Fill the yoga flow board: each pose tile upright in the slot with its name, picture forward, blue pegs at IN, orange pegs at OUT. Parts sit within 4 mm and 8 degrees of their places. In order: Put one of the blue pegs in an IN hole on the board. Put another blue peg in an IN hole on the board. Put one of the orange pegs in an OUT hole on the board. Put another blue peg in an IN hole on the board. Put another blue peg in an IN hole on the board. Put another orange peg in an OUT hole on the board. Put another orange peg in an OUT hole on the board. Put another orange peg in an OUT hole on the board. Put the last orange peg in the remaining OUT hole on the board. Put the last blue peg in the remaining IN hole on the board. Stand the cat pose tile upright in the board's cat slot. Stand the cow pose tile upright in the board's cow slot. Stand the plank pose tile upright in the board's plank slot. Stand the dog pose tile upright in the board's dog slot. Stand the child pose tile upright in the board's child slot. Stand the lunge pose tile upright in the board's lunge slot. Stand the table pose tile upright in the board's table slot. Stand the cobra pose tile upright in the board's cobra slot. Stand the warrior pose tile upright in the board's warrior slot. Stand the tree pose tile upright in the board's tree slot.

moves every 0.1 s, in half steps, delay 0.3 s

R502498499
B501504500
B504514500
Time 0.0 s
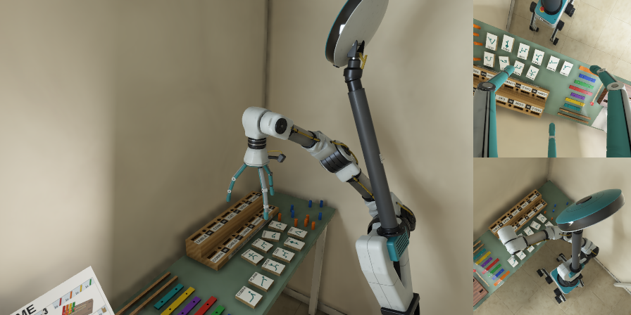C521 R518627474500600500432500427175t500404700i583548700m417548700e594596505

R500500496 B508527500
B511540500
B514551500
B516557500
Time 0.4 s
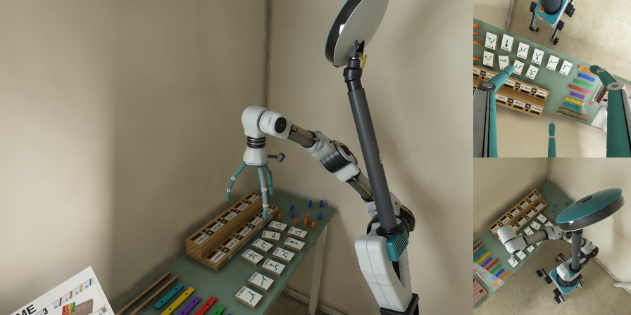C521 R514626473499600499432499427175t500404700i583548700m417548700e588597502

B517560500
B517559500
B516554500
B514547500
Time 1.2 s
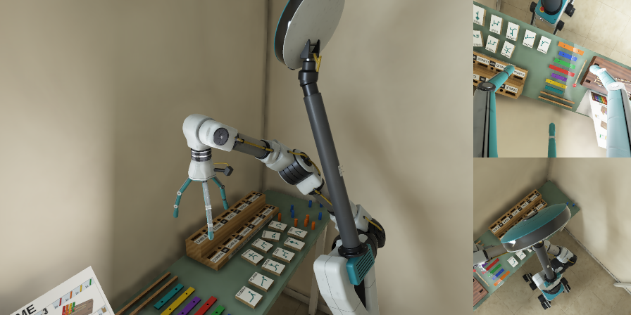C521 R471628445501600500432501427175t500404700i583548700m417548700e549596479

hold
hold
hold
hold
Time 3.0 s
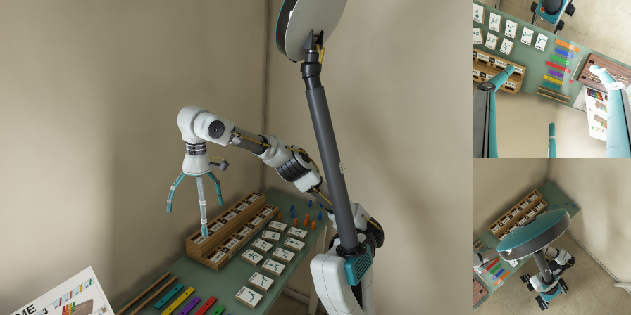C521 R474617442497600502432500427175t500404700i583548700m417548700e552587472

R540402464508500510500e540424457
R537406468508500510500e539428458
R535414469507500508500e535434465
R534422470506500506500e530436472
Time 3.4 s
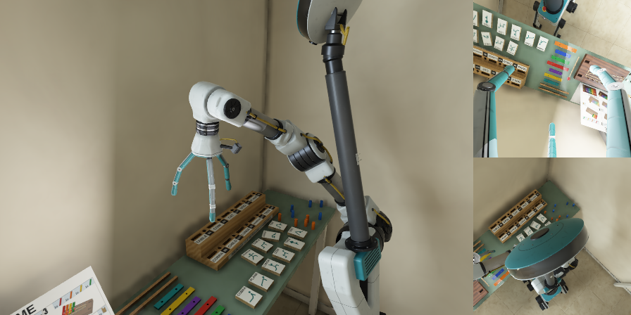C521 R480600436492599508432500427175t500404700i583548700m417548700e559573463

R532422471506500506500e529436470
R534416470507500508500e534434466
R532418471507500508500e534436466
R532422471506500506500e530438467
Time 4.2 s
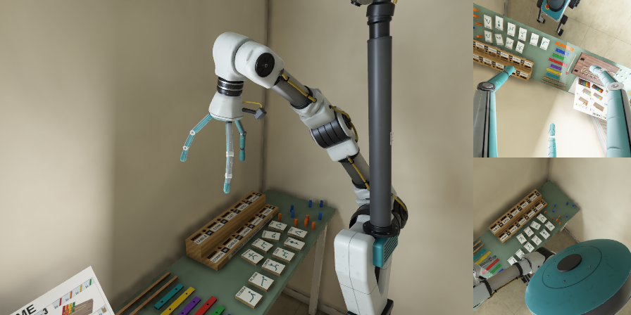C521 R490572427483597515432500427175t500404700i583548700m417548700e571551451

R526426477506500506500e524438478
R524430478e521440479
R522430479505500504500e521440479
R522428479505500504500e521438479
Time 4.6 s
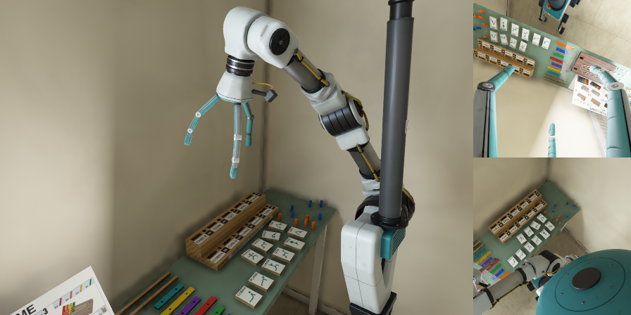C521 R494560423480596518432500427175t500404700i583548700m417548700e575541447

R522428481e520438482
R522428481505500504500e518438483
R518432483e516440484
R516432484502500504500e515440485
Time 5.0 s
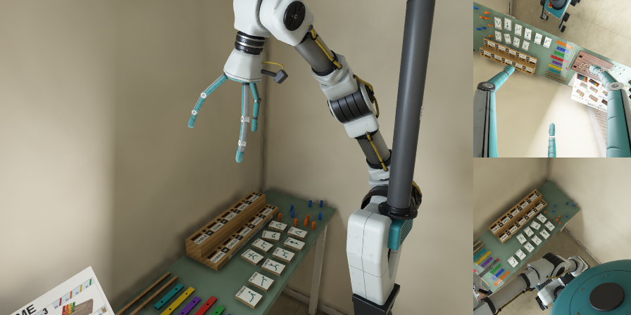C521 R498549420478595520432500427175t500404700i583548700m417548700e579530444

R515432485502500504500e515440485
R516432487e514440488
R514436488502500504500e511440494
R513446491e509440504
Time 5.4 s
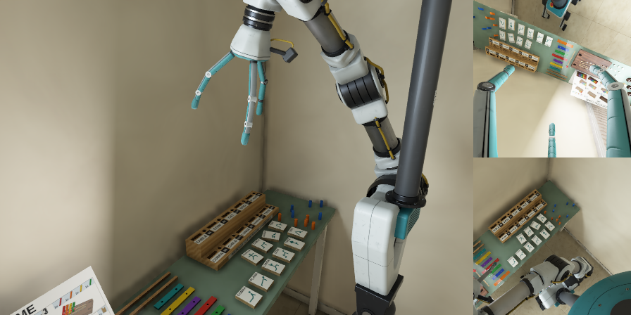C521 R500536418476595522432500427175t500404700i583548700m417548700e582520441

R508458493e508446510
R507470496e506462506
Re504478503
hold
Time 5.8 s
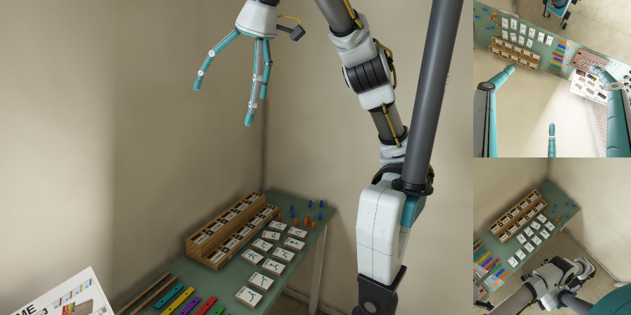C521 R502528416475594523432500427175t500404700i583548700m417548700e584511441

hold
hold
R510508510502498499500t500505500i496498500m504498500
R519520526t500510500i491495500m509495500
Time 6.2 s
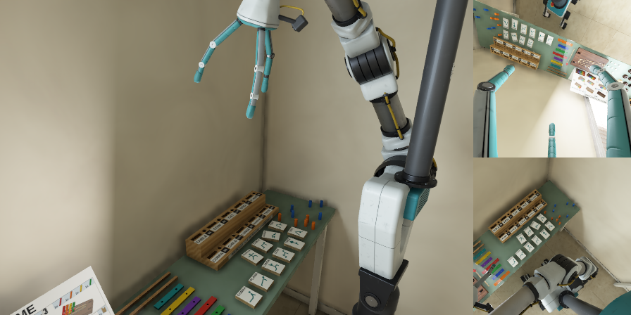C521 R502525416475594523432499427175t500404700i583548700m417548700e584508442

R532540553501494497500t500512500i490494500m510494500
R542556575498492496500t500511500i491494500m509494500
R553572592497490495500t500511500i491495500m509495500e553480663
R560580600496488493500t500511500i490495500m510495500e558490662
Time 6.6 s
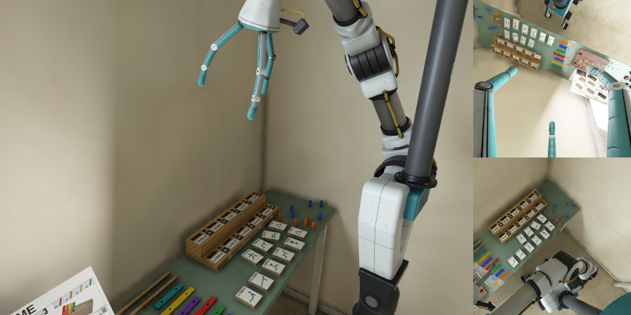C521 R504528419475594523433501426159t500414700i574543700m426543700e587505450

R563584602496488493500t500511500i490495500m510495500e558502655
R563586602496488493500t500511500i491494500m509494500e556514647
R560588601496488493500t500511500i491494500m509494500e556526638
R559588602499488494500t500511500i490494500m510494500e556532631
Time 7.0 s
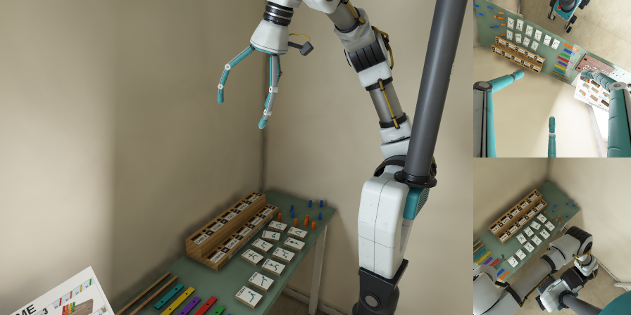C521 R514542437476595520439501421127t500431700i561535700m439535700e596503477

R559586602499488494500t500511500i490495500m510495500e557540624
R558586601499488494500t500511500i490495500m510495500e558546618
R557586599498488492500t500511500i490494500m510494500e559552611
R557586599498488492500t500512500i490494500m510494500e562558608
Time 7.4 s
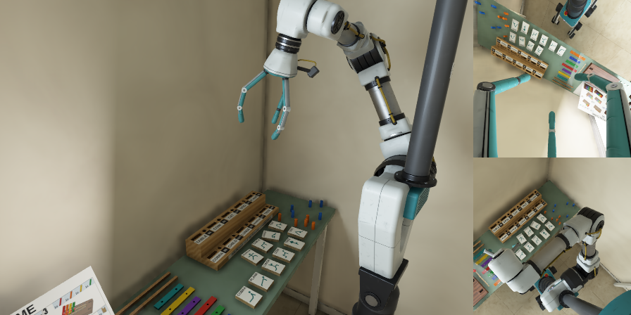C521 R524557455478596517444502417098t500446700i548528700m452528700e606507499

R558586601498488492500t500512500i490494500m510494500e565564601
R558586601499488494500t500512500i490494500m510494500e569570597
R558586601499488494500t500512500i489494500m511494500e571574591
R558584601499488494500t500513500i489494500m511494500e574578585
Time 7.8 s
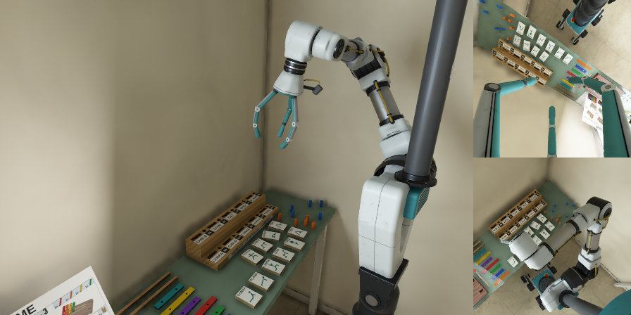C521 R532570470480597514450502414072t500459700i537522700m463522700e616516517

R558586601499490494500t500513500i489494500m511494500e577582578
R558586601499490494500t500506500i490494500m510494500e581588572
R558586601499488494500t500504500i495497500m505497500e583590564
R558584601499488494500t500504499i497498499m503498499e585592556
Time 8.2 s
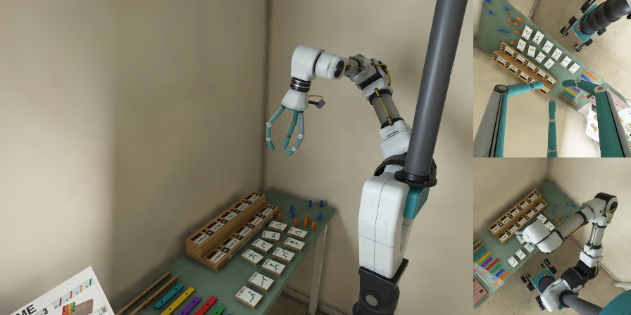C521 R542585487482598511456503410040t500476700i524514700m476514700e628529532

R558584601499488494500t500502500i499499500m501499500e587592546
R557586599499488494500e589594538
R558586601499488494500t500499500e589594529
R558586601499488494500e589594521
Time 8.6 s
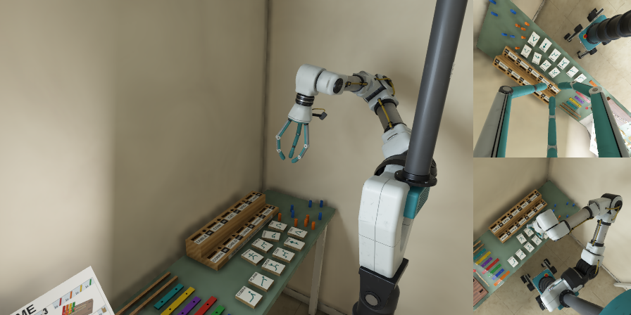C521 R552599505485598509462503408027t500481699i518510699m482510699e641544541

R558584601499488494500e587590513
R558586601499490494500e585584506
R558584601499490494500e580580499
R556584602499488494500e579570493
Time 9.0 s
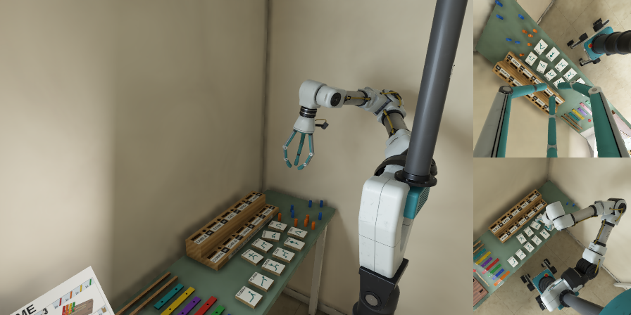C521 R561614522488599506469502405027t500480699i517510700m483510700e655559546

R558586601501488493500
R558586601501488493500
R558586601501488493500
R558584601500488496500
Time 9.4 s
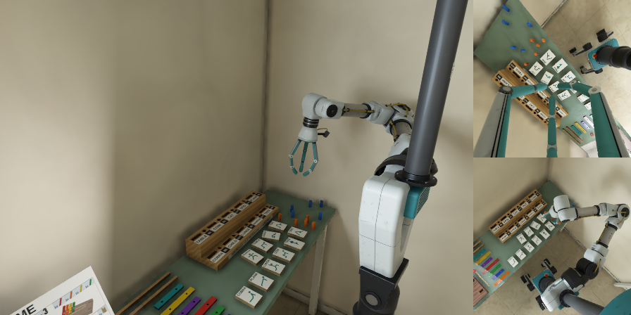C521 R571628539491599504475501403027t500480699i517510700m483510700e667570545

R559584602500488496500
R557584603500490496500
R557586603499490494500
R556586602499488494500
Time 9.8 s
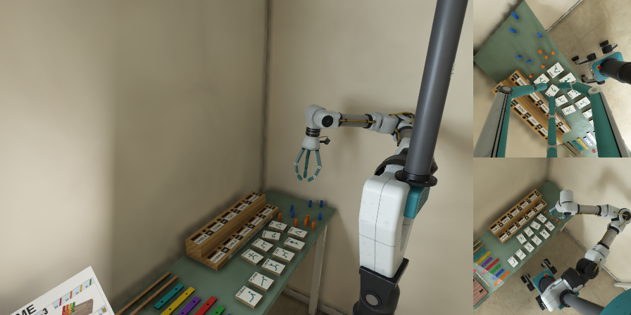C521 R581643556494600502482501402027t500480699i517510700m483510700e676579543

R555580595501488493500
R551574588502488495500
R542560573502490495500e500508500
R532546553501492497500
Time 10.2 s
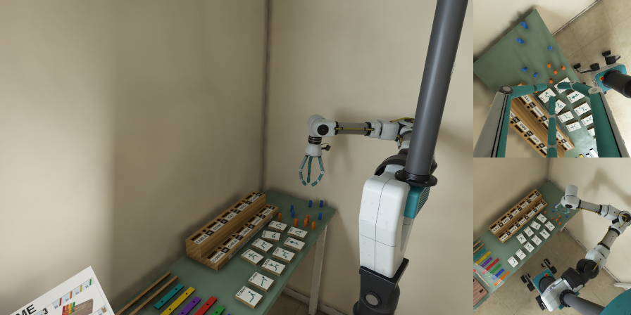C521 R590657574497600500489500401027t500480699i517510700m483510700e679584542

R517524532
R509512513
hold
hold
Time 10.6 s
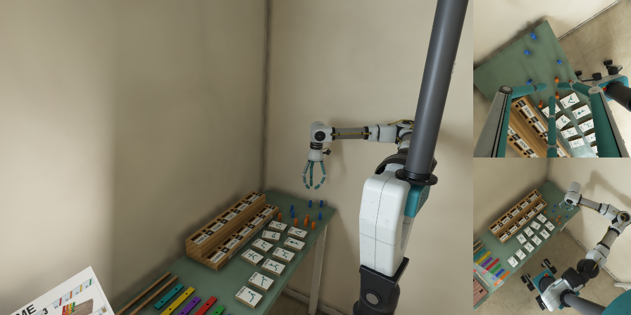C521 R596667584499600500494500400027t500480699i517510700m483510700e679585542

R500496496
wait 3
R499494494
R498492492
hold
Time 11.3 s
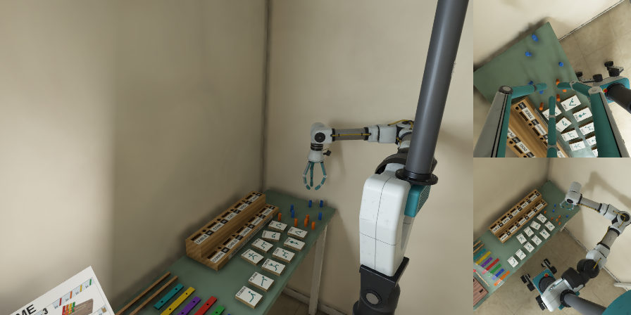C521 R597667585499600500494500400027t500480699i517510700m483510700e679585542

hold
hold
R490512499501500502500
R478530498503500505500
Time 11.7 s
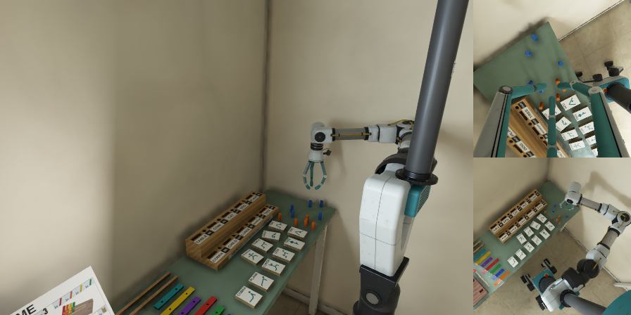C521 R596666584499600500494500400027t500480699i517510700m483510700e679585542

R463556500509500511500
R448574501512500518500
R437592503516500521500
R432600501516500525500
R435598502516500525500e484520509
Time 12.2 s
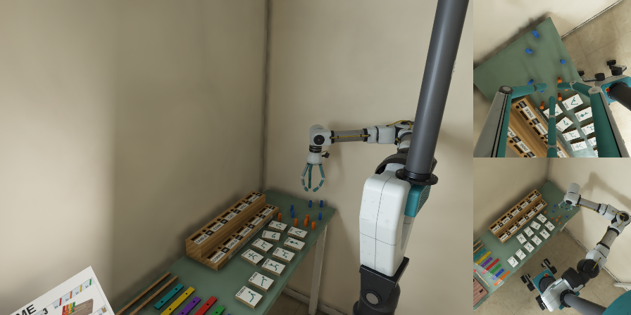C521 R592672585496600503494502400027t500480699i517510700m483510700e677587543

R443586500516500525500e485522506
R458562498513500520500
R470540496509500513500
R485522497
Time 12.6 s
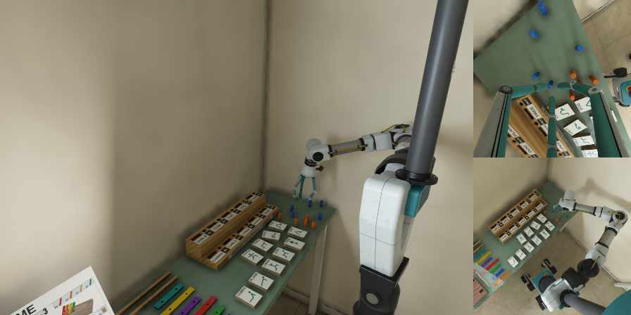C521 R581689586483598511493510401027t500480699i517510700m483510700e674590544

hold
R499500498501500502500
hold
hold
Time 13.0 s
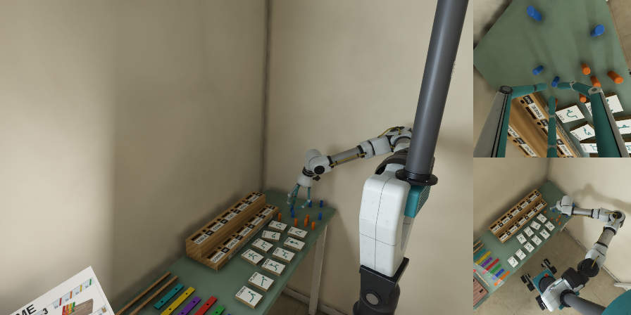C521 R575696587476596516492515401027t500480699i517510700m483510700e673592545

hold
hold
hold
R501498497
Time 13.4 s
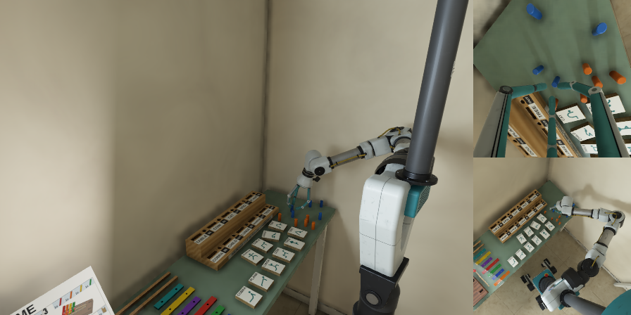C521 R575696587475596516492515401027t500480699i517510700m483510700e673592545

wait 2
R502512499501500502500
R502524499
R504534498
R503536496t500502500i497498500m503498500
R501528497t500505500i495497500m505497500
R501522497i495497500m505497500
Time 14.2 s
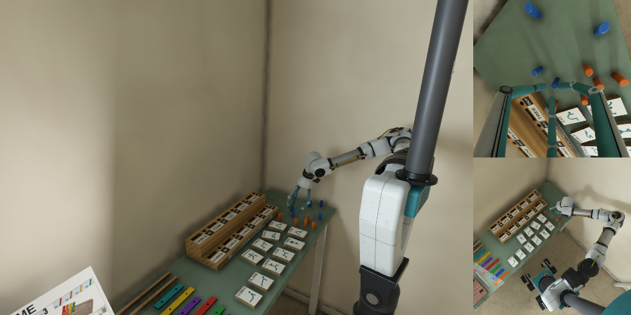C521 R576699587475595516492515401027t500480699i517510700m483510700e673593545

Rt500505500i495497500m505497500
Rt500505500i495497500m505497500
Rt500505500i499500500m501500500
Rt500503499i494497498m506497498
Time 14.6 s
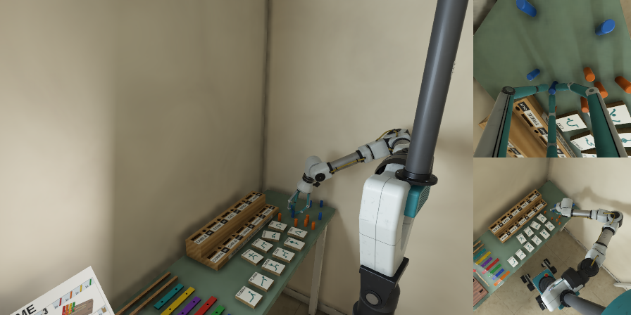C521 R576704587475595517492515401015t500486700i512506700m488507700e672595545

Rt500506497i489494495m512493495
Rt500509496i485491493m516490493
R500488496t500510496m515491493
R497472495m515492494
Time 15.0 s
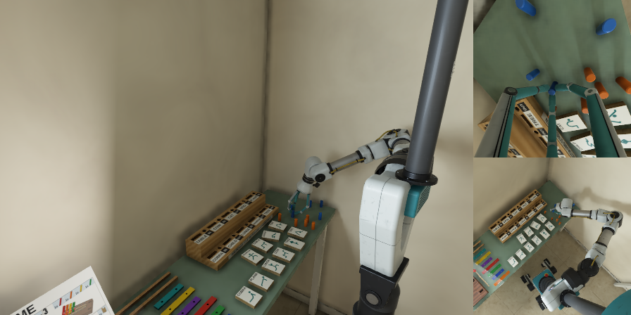C521 R576704587475595517492515401013t500487699i511506700m489506700e672595545

R486448487
R470428475499500498500
R446424457
R422436438498500496500e452482520
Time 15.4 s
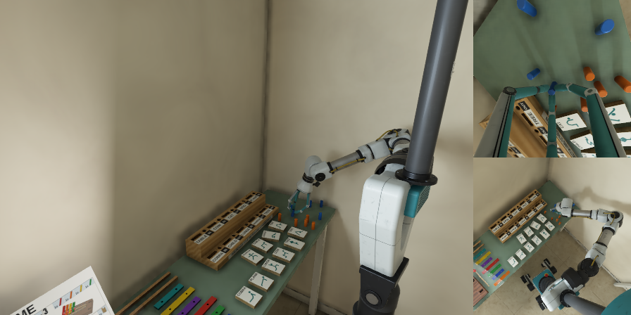C521 R575701587475595517492515401011t500488699i510506699m489506700e672594545

R405458422498500496500e428486526
R396478416498500496500e417492528
R393490413498500496500e407498526
R392496411498500496500e399500524
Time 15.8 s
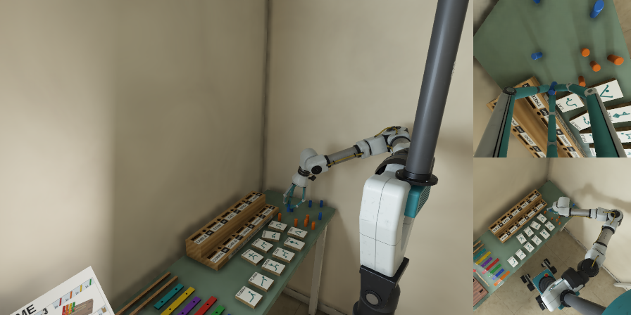C521 R564691578476596516492514401011t500488699i510506699m489506700e666591547

R392498411498500496500
R392498411498500496500
R392500411
R392500411499500498500
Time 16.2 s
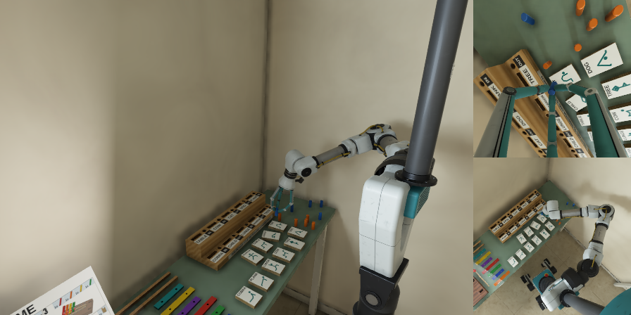C521 R547690564478596515492513401011t500488699i510506699m489506700e650591552

R392500411499500498500e382506497
R390498412499500498500e381504490
R392498411496500497500e377504483
R392500411e377508476
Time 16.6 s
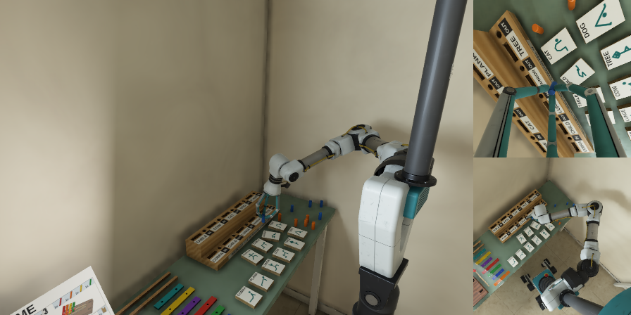C521 R529690550480597514492513401011t500488699i510506699m489506700e630592553

R392500411
R392500411499500498500
R392500411499500498500
R390500412499500498500
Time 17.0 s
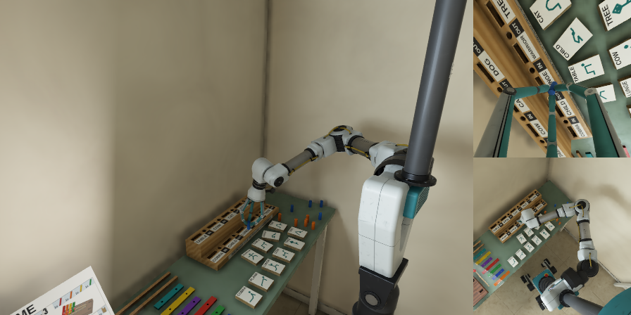C521 R511690536481597512492511401011t500488699i510506699m489506700e609593549

R397504417498500496500e389510444
R408510425
R429514441499500498500
R454518459
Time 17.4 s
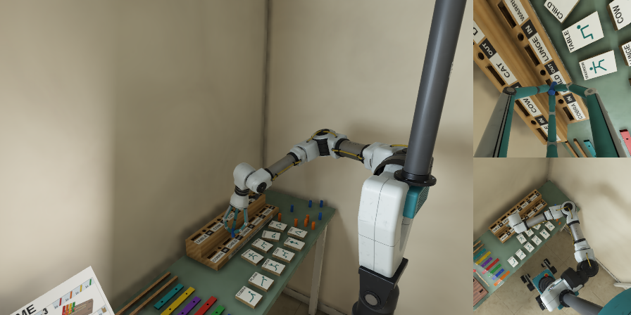C521 R493691522483598512493511401011t500488699i510506699m489506700e589595541

R476514477
hold
hold
hold
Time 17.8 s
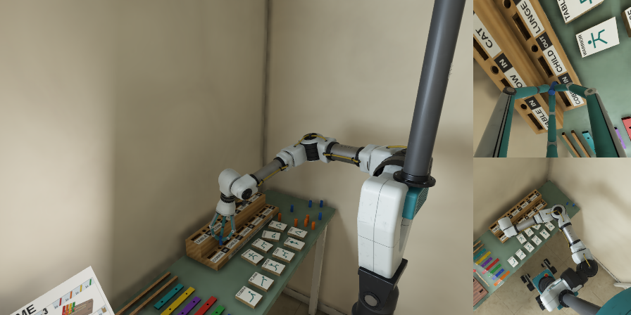C521 R483694514484598511493510401011t500488699i510506699m489506700e579598534

hold
Rt500509497i487493495m515491494
R501500497
R499504498
R499510498
R499518498
R499522498
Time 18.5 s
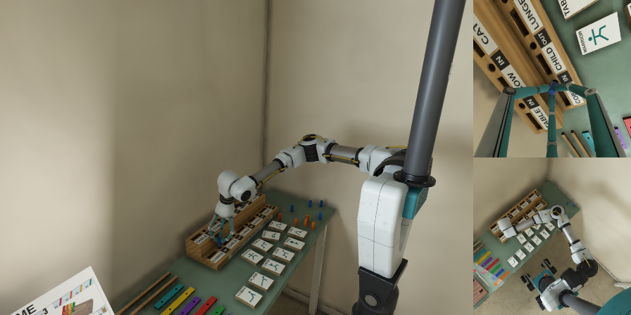C521 R483695514484598511493510401011t500488699i510506699m489506700e578598534

R499524498
R499522498
R501516497
hold
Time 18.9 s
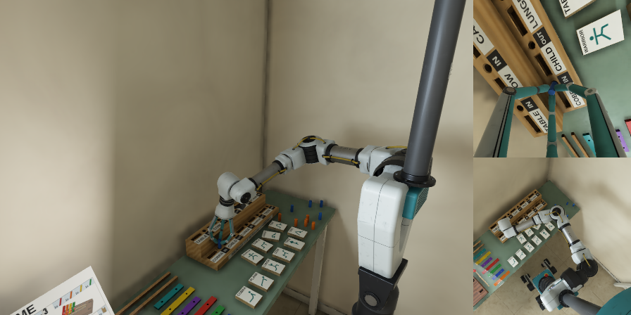C521 R483698514484598511493510401011t500488699i510506699m489506700e578600533

hold
hold
hold
hold
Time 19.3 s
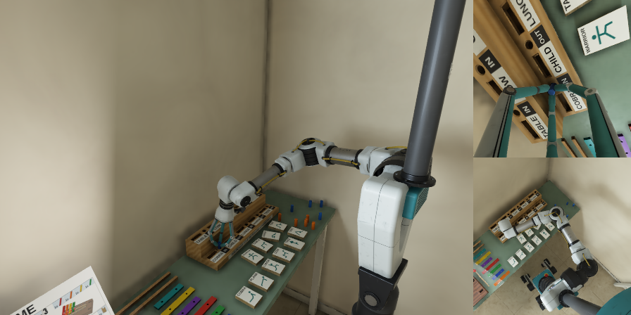C521 R483701514484598511493510401011t500488699i510506699m489506700e578602533

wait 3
R501500497t500504499i493497498m508496497
Rt500501500i500500501m500500501
Rt500499500i501500500m499500500
Rt500498500i501501500m499501500
Rt500498500i502501499m499501499
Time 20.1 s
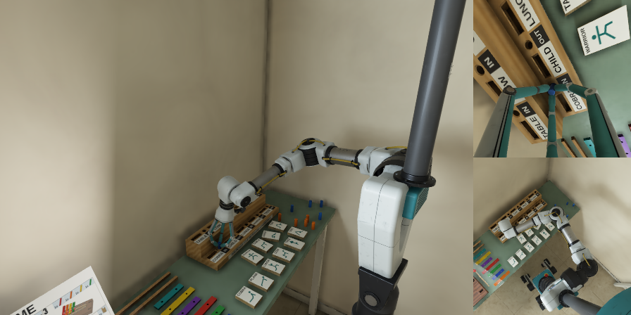C521 R483701514484598511493510401012t500487699i510506699m489506700e578602533

R501496497t500497500m498501500
R502480499t500496500i505503500m495503500
R505458502
R516430512t500498500e520456519
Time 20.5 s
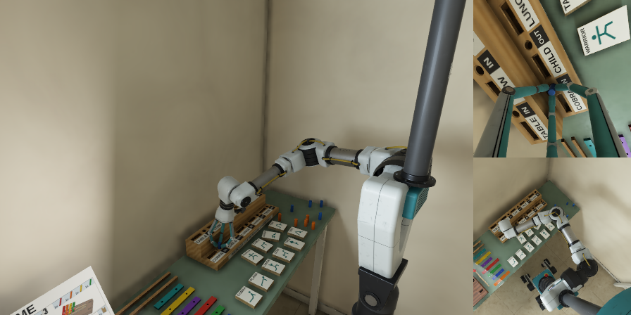C521 R483701514484598511493510401017t500485699i512507699m487507700e578602533

R530412525501500502500
R553412546
R577428565501500502500t500499501
R595456582503500501500
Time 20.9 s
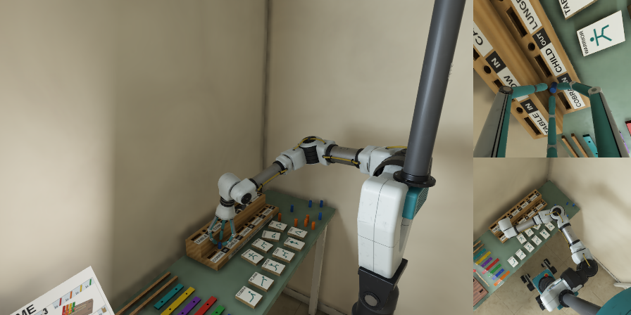C521 R484694515484598511493510401026t500481699i517510700m483510700e581596536

R602476590e616480553
R606492592501500502500e617488547
R607498594501500502500e618492540
R607502594501500502500e626498533
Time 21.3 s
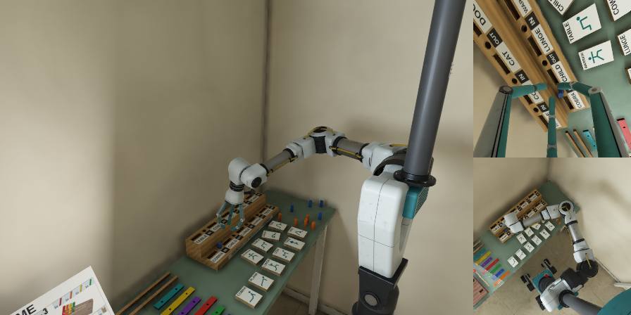C521 R496683526482598512492511401027t500480700i517510700m482510700e597591545

R607500594e626498526
R607500594503500501500e620498518
R608504593503500501500e619502512
R607502594504500503500e622500506
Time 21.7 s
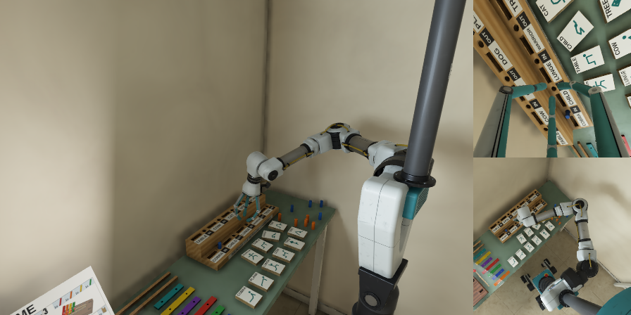C521 R514683543481597513492511401027t500480700i517510700m482510700e618589551

R607500594e616500500
R607500594e613500495
R607500594501500502500e606502489
R607502594501500502500e600502486
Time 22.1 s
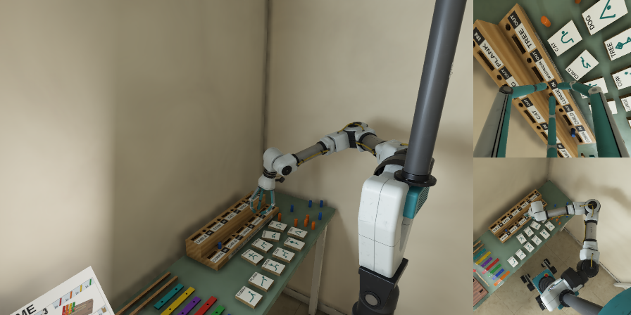C521 R532684559480597514492512401027t500480700i517510700m482510700e637589553

R607500594504500503500e600502482
R609502595e591502479
R608504593504500503500e580504479
R607510594
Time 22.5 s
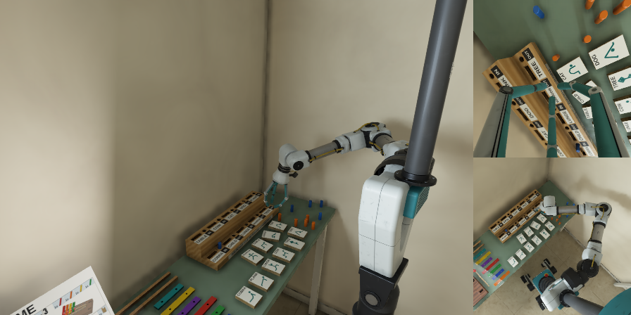C521 R549684575478597514492513401027t500480700i517510700m482510700e654589551

R602520590
R586540574501500502500
R565554556502500504500
R541554532
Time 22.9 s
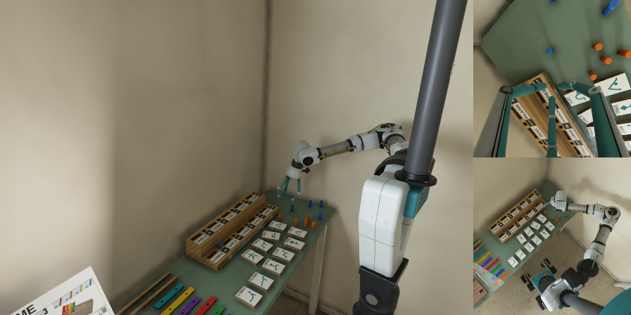C521 R567686591477596515492514401027t500480700i517510700m482510700e667590547

R522542515
hold
R502510499
hold
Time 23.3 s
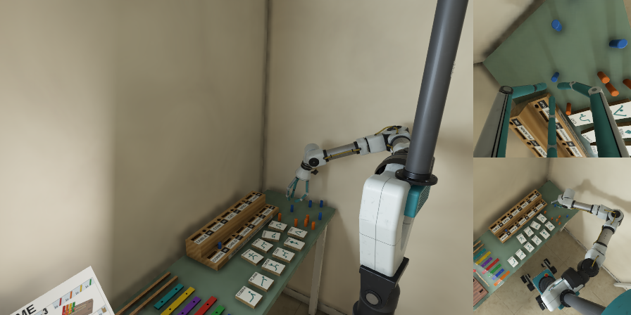C521 R577694600475596516492514401027t500480700i517510700m482510700e670592546

hold
hold
hold
hold
